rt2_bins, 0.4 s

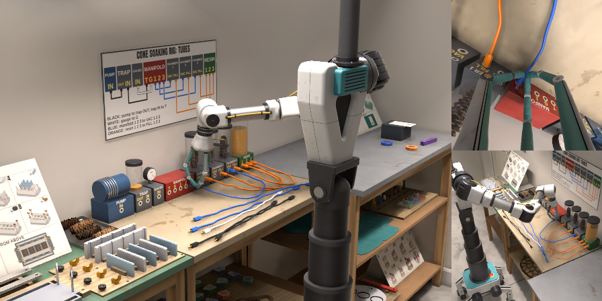R 673 -144 890, 18 2 -98, -13 99 0, 3, tips 0 -12 199, 5 3 201, -4 4 197. Base. Camera -890 1452 1634, 64 -72 -26, -75 -66 0

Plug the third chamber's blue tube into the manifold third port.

0 128 128 128 128 128 128 235 128 120 130 143 137 131 118 134 131 128 128 128
